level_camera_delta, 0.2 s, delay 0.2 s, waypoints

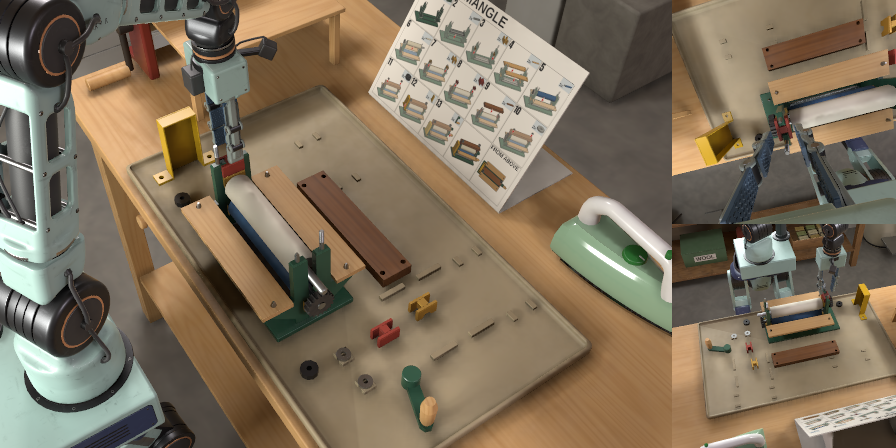R -177 899 973, 0 100 0, 56 0 -83, 38. Base. Camera 1112, 0 75 66, 100 0 0

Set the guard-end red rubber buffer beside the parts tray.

R501527501 B500500500
